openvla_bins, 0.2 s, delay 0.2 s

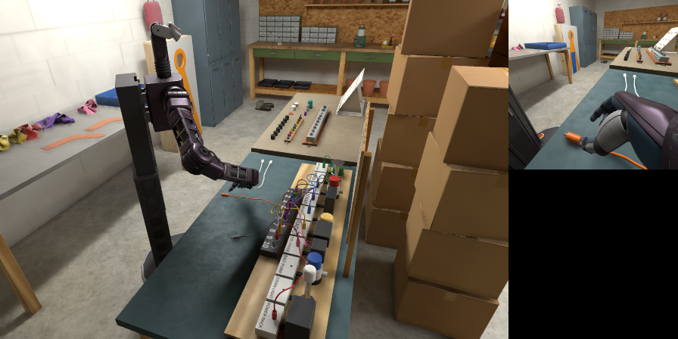R -103 81 1430, -60 59 54, 26 -49 83, 18, tips 12 18 105, 12 61 106, 6 37 63, -8 34 55, -18 33 50. Base. Camera 838, -2 -87 -50

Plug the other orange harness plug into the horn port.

128 128 128 128 128 128 57 128 128 128 128 128 128 128 128 128 128 128 128 128 128 128 128 128 128
